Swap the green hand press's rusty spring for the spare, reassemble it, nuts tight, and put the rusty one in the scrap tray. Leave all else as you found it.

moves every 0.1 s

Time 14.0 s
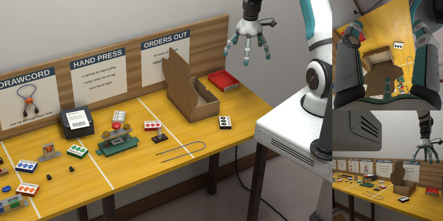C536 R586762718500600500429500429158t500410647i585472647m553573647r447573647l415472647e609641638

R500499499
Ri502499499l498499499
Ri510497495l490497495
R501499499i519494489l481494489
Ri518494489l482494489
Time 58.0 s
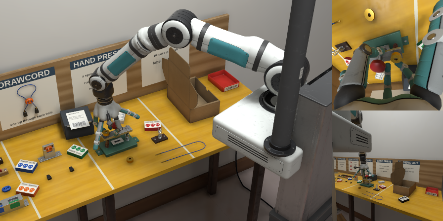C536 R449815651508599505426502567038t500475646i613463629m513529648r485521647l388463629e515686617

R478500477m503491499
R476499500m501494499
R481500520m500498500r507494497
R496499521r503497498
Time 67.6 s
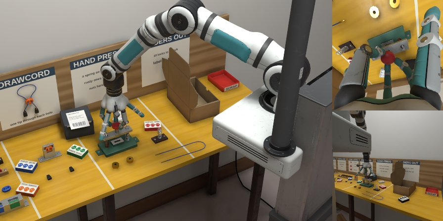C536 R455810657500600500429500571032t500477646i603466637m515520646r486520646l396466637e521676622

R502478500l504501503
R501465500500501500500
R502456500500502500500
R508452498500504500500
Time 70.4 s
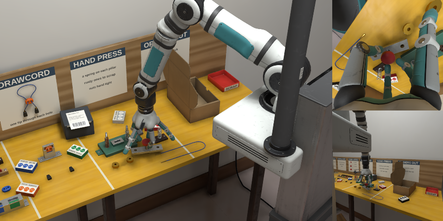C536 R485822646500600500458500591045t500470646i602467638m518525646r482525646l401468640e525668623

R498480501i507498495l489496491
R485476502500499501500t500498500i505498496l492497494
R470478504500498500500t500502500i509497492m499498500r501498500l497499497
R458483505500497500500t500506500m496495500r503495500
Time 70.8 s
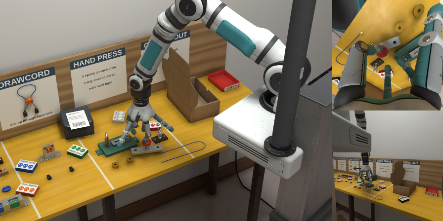C536 R478813647500600500456500590050t500467647i608465633m520527647r481527647l389464631e526664621

R452487506500497500500t500510500m494492500r505492500
R451491506500497500500t500505500m497495500r503496500
R451494506500497500500t500506500m496495500r504495500
R455500506500497501500t500503499i501500499m498497499r502498499
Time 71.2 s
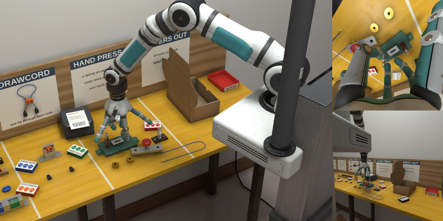C536 R456809650501600500452500588034t500475647i612464630m515520647r485520647l388464630e520673619

R462508505500497501500t500506497i499500501m496495497r504495497l503501503
R478519503t500501500i501500499m499499500r501499500l500500499
R493526501t500503499i500500499m498497499r502497499l501500501
R501525500t500498501i502499498m501501501r499501501l498499498
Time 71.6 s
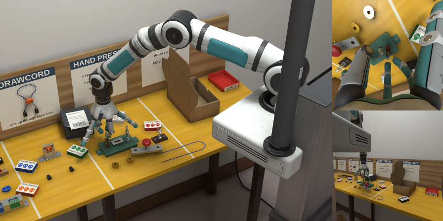C536 R445817651501600500450501587026t500479646i611464631m512517646r488517646l389464630e516688619

R502519500t500502501m499498501r501498501
R502510500t500505501m497496501r503496501
R502503500t500509500m497496500r505493500
Rt500505500m496495500r503495500l499500499
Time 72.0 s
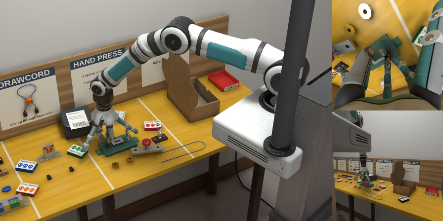C536 R445823651500600500450500587018t500484647i613463629m510514647r490514647l388464630e515692619

Rt500503500
R501499500t500503498i499500500m497496498r502497498l499500499
Rt500507496i497501503m496495496r504495496l502501502
R501497500t500509494i493502506m495493495r505494495l505502504
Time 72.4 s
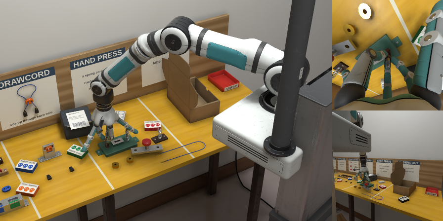C536 R445823651500600500450500587012t500486646i610464632m509512647r491511646l390464632e515692619

R502487500i493502506l507502506
R502474500i493502506l507502505
R501461500t500508496i494502505l506502505
R501453500m495493496l506502504
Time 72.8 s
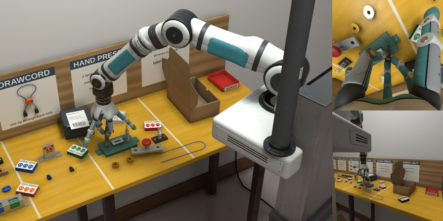C536 R445813651500600500450500587011t500487645i603466638m508512646r492511646l397467638e516684619

R502447500l506502504
R504445499500499500500l503501502
R510446498501497500500l503501502
R518448498501496500500
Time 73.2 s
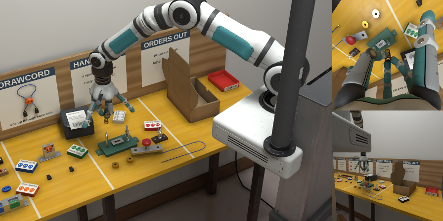C536 R447790651499600501448499586011t500487646i599467640m508512646r492511646l402468641e522666616

R528452497501497500500
R537458498501497499500
R544466499502496499500
R548473501502496499500
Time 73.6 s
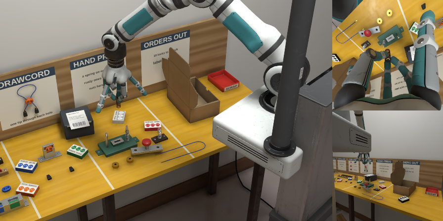C536 R461772650499600503444497583011t500487646i599467640m508512646r492511646l404469642e535647613

R552480504501497500500
R554485507501497500500
R554489509501496499500
R554492511501496499500
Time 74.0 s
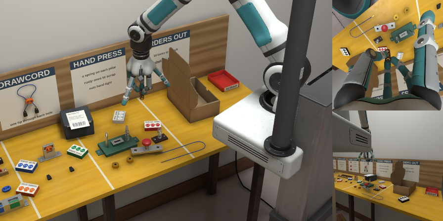C536 R484765653499600505439495579011t500487646i599467640m508512646r492511646l404469642e549634611

R554495514501497499500
R553497517501497499500
R552500520502497499500
R551502522502497500500m495492495r504495497
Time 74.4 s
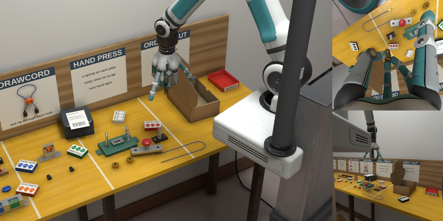C536 R507764660499600507435494576011t500487646i599467640m508512646r492511646l404469642e561627611

R550503525502496500500
R549504527502496499500
R547505529501497499500
R545506531501497499500
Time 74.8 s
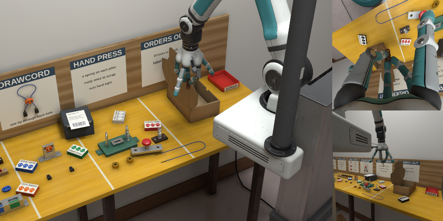C536 R527766672499600509431492572011t500487646i599467640m508511646r492511646l404469642e569626615

R544508533502497499500
R542508535502497500500
R540509537502496500500
R538510539502496499500
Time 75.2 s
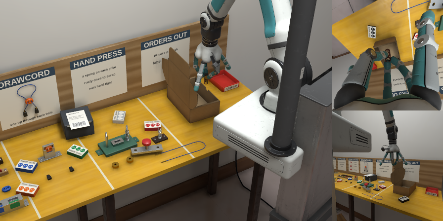C536 R545770687498599511427491568011t500487646i599467640m508511646r492511646l404469642e575628624

R535511540502497499500
R533511542502497499500
R531512544502497499500
R529512544503497500500r503495498
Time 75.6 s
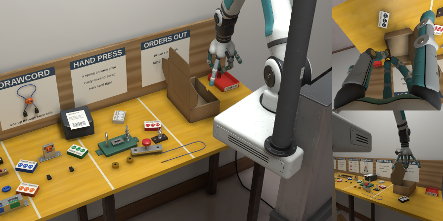C536 R560776706498599513424491564011t500487646i599467640m508511646r492511646l404469642e579635636

R527513545503497500500
R524514546502496499500
R521515547502496499500
R519516548502497499500
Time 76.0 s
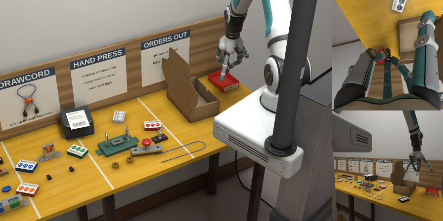C536 R570782726498599515420489560011t500487646i599467640m508511646r491511646l404469642e584646648

R516518548502497499500
R513519548503497500500
R511521547503497500500
R509523546502497499500
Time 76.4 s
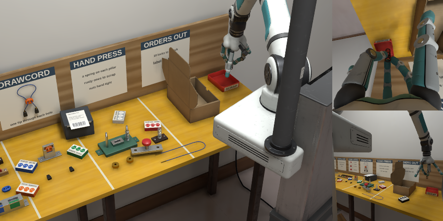C536 R577791748498598517418488556011t500487646i599467640m508511646r491511646l404469642e587662661

R505526544502497499500
R503529541503497500500
R501531532503497500500
R499531523502497500500
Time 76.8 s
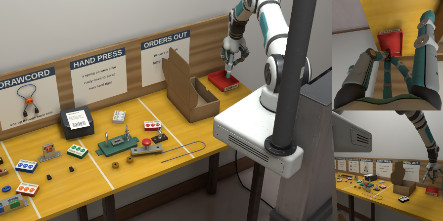C536 R579804766498598519415488551011t500487646i599467640m508511646r491511646l404469642e588685669

R498528514502498500500
R498523506502499500500
R499512501
R499503499501499500500
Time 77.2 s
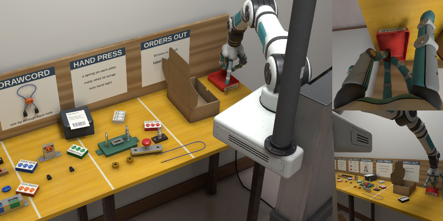C536 R578814770497598520414487549011t500487646i599467640m508511646r491511646l404469642e587698671

hold
hold
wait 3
R499498498
hold
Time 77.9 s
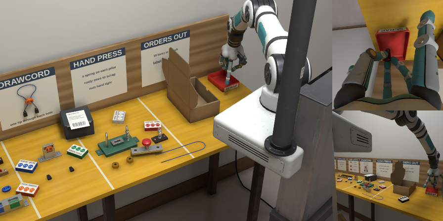C536 R578814770497598521414487549011t500487646i599467640m508511646r491511646l404469642e587698671

Rt499508496r504494497
hold
hold
R499507498
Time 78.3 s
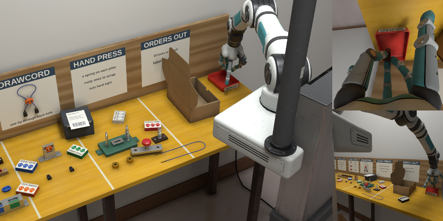C536 R578814770497598521414487549011t500487646i599467640m508511646r491511647l404469642e587698671

R499515498
R500520498500500499500
R500519499
R500516499
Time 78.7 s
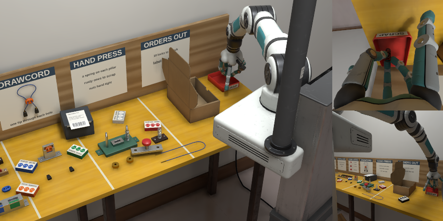C536 R578822770498598520413488549011t500487646i599467640m508511646r491511647l404469642e587705671

R500510499t499506496i501500500m497494496r503496497
R500505498t500502499m499498499r501499499
Rt500499500m500501500r500501500
R500499499m500501500r499501500
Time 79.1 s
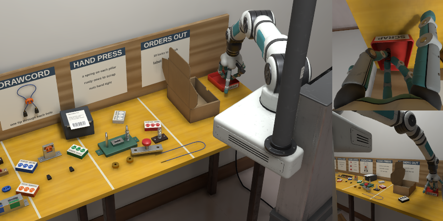C536 R578826770498598521413488549013t500486646i599468640m509512646r491511647l404469642e587709671

Rt500499500i499500501m501501500
Rt500499500i500500501r499501500
Rt500497500m502502500r498503500
Rt500493500i504499497m504505500r496506500l495498496
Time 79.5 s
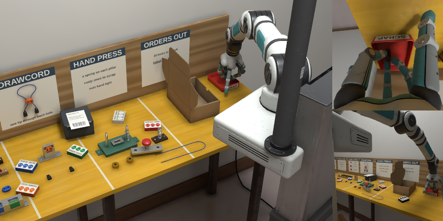C536 R578826770498598521413488549016t500484646i599468640m510513646r490513647l404469642e587709671

Rt500492500i506498496m504506500r496507500l491497493
Ri511497491l490497493
Rl488496491
Ri507498494l491497493
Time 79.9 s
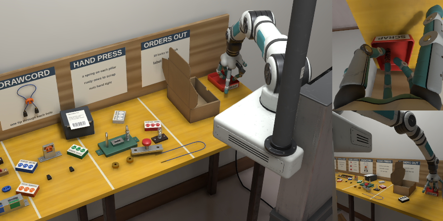C536 R578826770498598521413488549030t500476646i607465634m514518646r486519647l393465635e587709671

R500497498t500502500i506498495m499499500r501499500l494498495
R500488498t500503499i503499497m498498499r502497499
R500476498t500501500i502499498m499499500r501499500
R501463495t500502499m499499499r501498499
